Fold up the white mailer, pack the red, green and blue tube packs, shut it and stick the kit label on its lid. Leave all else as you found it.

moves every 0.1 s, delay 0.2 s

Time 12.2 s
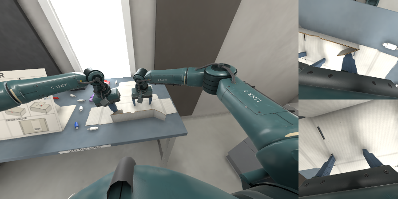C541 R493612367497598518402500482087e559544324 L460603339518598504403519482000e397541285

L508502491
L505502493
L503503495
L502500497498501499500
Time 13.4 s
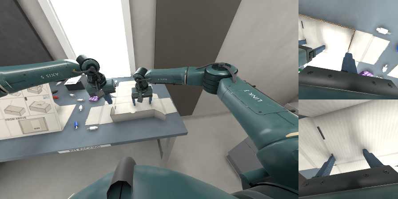C541 R493611367497598518402500481087e559544324 L451591348505598517402508482000e397533284

L466517530510500505500
L467523530510500503500
L468525530510500502500
L471524527509500501500
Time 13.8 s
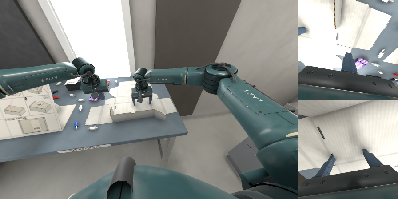C541 R493611367497598518402500481087e559544324 L436596361494595532402500482000e396534283

L482515517505500501500
L494506507
hold
hold
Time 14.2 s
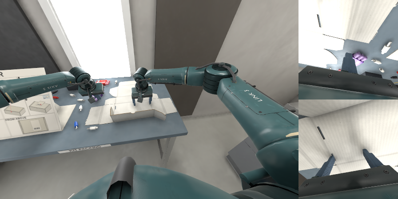C541 R493611367497598518402500481087e559544324 L426603369492591541402500482000e394540282

hold
hold
L500504503
L499505504
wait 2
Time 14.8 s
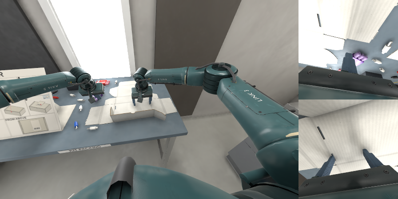C541 R493611367497598518402500481087e559544324 L426603369492591541402500482000e394540282

L500504502
R504522498 L502515503500500500500
R505522498 L503525504
L502524503
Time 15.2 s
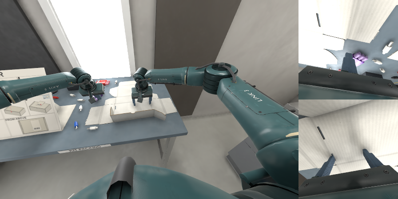C541 R493611367496598518402500481087e559544324 L426604370492591542402500482000e394540282

L502516502
L503510502
L503506502
R503522497 L506506503
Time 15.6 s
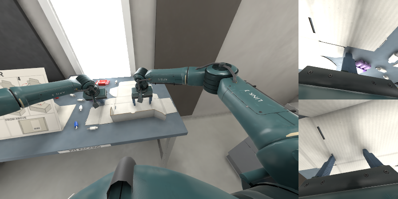C541 R493611367496598519402500481087e560544324 L427612370492591542402500482000e396544284

R502522497 L510506504
L511505504
hold
L506500503
